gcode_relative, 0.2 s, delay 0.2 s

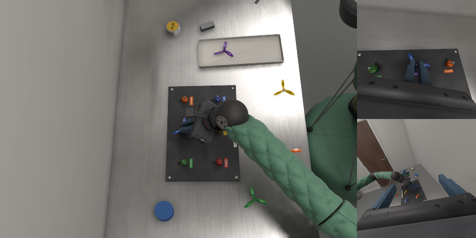R 460 -654 329, 81 57 -14, 57 -82 -4, 110. L 700 -388 39, 33 -57 -75, -87 -50 0, 11. Camera 989 9 1178, -23 -34 -91, -72 69 -8

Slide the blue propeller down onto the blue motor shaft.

T2 G91 G1 X0.2 Y-0.2 Z5.7 A0.0 B0.0 C0.0 S7.0
